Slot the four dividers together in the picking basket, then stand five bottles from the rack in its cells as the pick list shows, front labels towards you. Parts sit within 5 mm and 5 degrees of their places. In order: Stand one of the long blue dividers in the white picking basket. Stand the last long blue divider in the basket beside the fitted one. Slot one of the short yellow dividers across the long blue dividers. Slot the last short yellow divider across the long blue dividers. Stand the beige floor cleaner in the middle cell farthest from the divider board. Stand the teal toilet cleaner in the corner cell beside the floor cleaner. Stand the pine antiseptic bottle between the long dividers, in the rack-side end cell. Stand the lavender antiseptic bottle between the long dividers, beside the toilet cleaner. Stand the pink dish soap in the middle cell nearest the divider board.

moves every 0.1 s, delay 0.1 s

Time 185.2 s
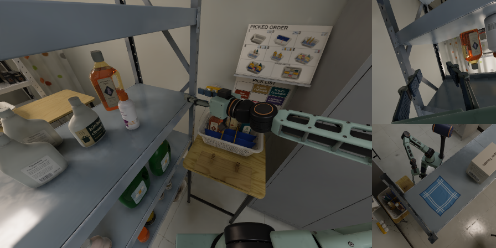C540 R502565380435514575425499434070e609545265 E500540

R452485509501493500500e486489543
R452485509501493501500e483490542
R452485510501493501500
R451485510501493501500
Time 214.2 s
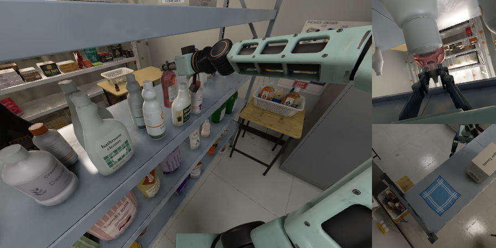C540 R479543397435529570427500432024e573513275 E500540

R516499541501497500500e504515535
R516498541501497500500e502516536
R516498541500497500500e500518536
R515497541500497500500e498519536
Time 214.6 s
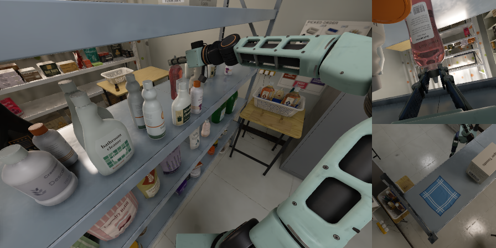C540 R486543415431529566431500427024e575520291 E500540

R516497541501498500500e496520536
R518499539501499500500e494520533
R521499538e493520531
R525498536e493520528
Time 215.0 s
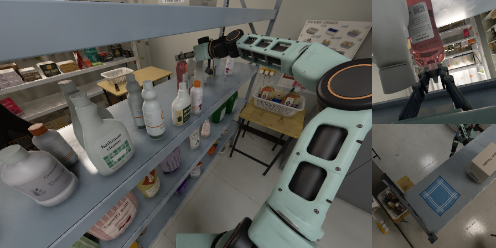C540 R494542435427530562435500424024e573531310 E500540

R528498534501502501500e493519525
R530499529501503501500
R530499520500504500500
R533498505500504500500
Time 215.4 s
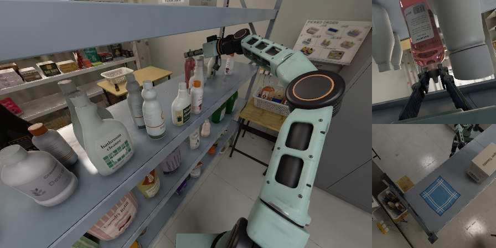C540 R506542449429529564433500425024e570538319 E500540

R534498489501504500500
R536498478501504500500
R535499472500503500500
R534500472499502500500
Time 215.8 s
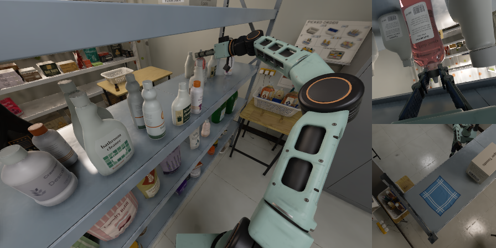C540 R521542444433528569429500430024e580534308 E500540

R535500472499502500500
R535499472500502500500
R534499472500503500500
R535500472500503500500
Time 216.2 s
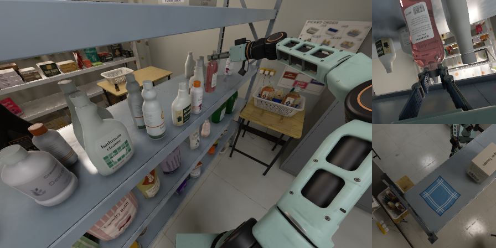C540 R534543434436529571426500433024e587532297 E500540

R535500471500502500500
R535501472500502500500
R534501472500503500500
R531500469500503500500
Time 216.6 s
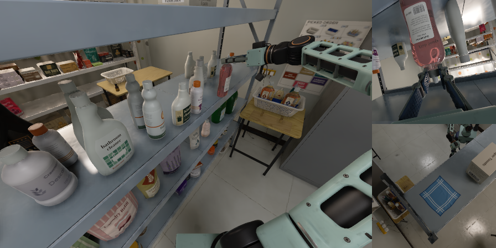C540 R550544422439529574423500437024e593530282 E500540

R526501466500503500500
R516503460500504500500
R507507455500506500500
R501516455500506500500
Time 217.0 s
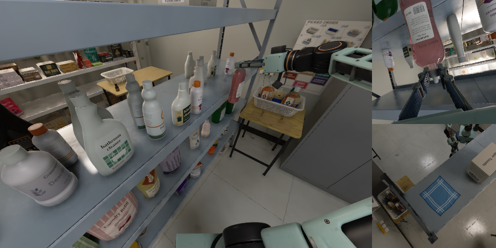C540 R561545407444529578419500442024e596528264 E500540

R498526459500504500500
R498535464500503500500
R498540467499503501500
R497540468499504501500
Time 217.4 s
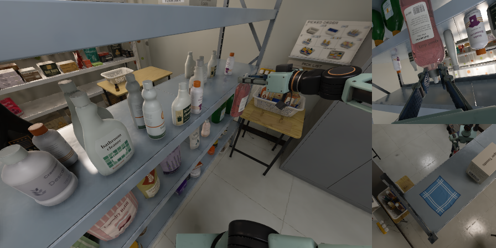C540 R561557389452529583414501449024e597530242 E500540

R497541468500504500500
R498540469500504500500
R498537471499503500500
R498528478499502500500
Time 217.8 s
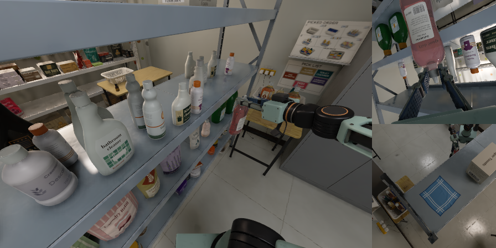C540 R560575375458528586410500456024e601541228 E500540

R499517486499501500500
R500508494
R500502498499500500500
hold
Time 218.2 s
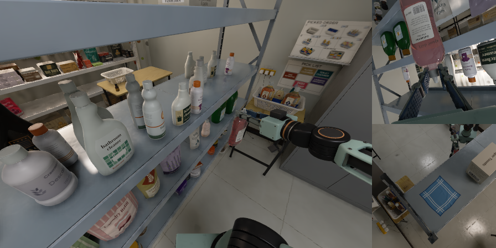C540 R560584368460529587409500458024e601546222 E500540

hold
hold
B501499500
B503498499
